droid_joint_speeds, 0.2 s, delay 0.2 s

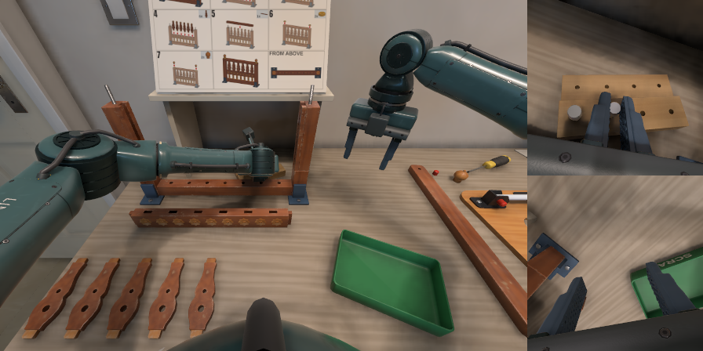R joints 94 44 -78 90 93 -105 80, 499 -231 189, 0 0 -100, -55 -83 0, 68. L joints 87 10 -106 79 37 -68 -85, 640 25 55, 76 9 -64, 12 -99 0, 12. Torso joints 262. Base. Head 0 40. Camera 114 0 460, 77 0 -64, 0 -100 0

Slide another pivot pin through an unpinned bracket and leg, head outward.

[0.00, 0.00, 0.00, 0.00, 0.00, 0.00, 0.00, 0.38, 0.06, 0.02, 0.04, 0.04, 0.05, -0.04, -0.04, 1.00, 0.000, 0.000, 0.000, 0.00, 0.00, 0.00]
